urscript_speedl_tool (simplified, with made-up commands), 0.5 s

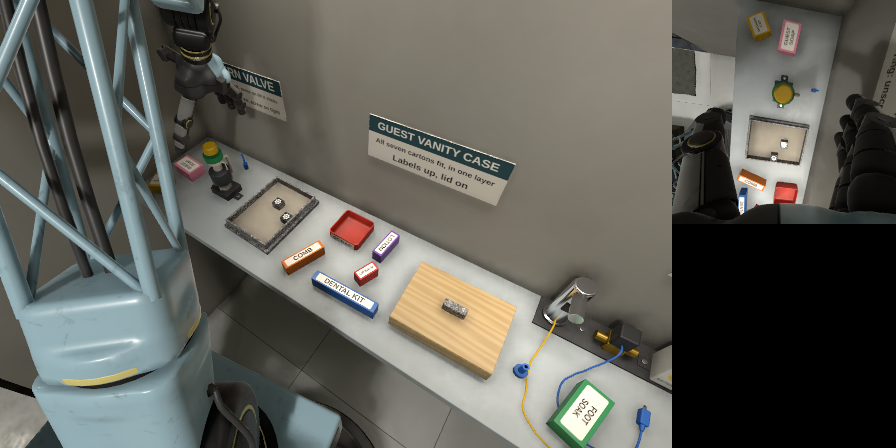R -334 486 720, -23 96 14, 49 -1 87, 152, tips 0 -92 176, 30 90 178, 0 90 178, -30 90 178. Camera 745, -4 78 62, 100 5 0

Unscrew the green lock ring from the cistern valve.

speedl(in_tool([0.046, -0.008, 0.056, 0.01, -0.48, 0.01]), a=5)
rq_move(0)
set_thumb([0.000, 0.000, 0.000])
set_index([0.000, 0.000, 0.000])
set_middle([0.000, 0.000, 0.000])
set_ring([0.000, 0.000, 0.000])
